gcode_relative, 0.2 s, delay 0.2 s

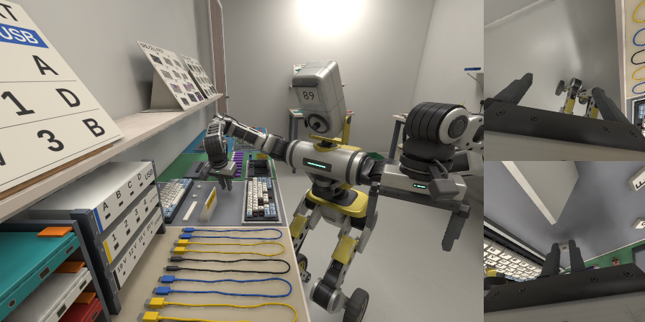R 364 -243 836, -33 -14 -94, 38 -93 0, 17. L 400 340 954, 0 0 -100, 19 -98 0, 110. Base. Camera 865 384 1239, -64 -68 -35, -72 69 -4

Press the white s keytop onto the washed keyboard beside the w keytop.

T1 G91 G1 X-2.4 Y-2.3 Z0.7 A3.7 B-6.7 C6.1 S12.4
